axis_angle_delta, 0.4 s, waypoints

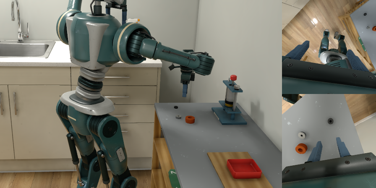R 454 -216 918, 0 -1 -100, 84 54 0, 42. L 260 126 1270, 0 0 -100, 0 -100 0, 110. Base. Camera -1093 -1340 1626, 68 64 -36, 69 -72 4

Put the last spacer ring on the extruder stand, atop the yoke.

right position: -1.1 4.4 -5.4; rotation: 0.03 0.00 1.00 10.0
left position: 0.0 0.0 0.0
base: 0.0 0.0 0.0
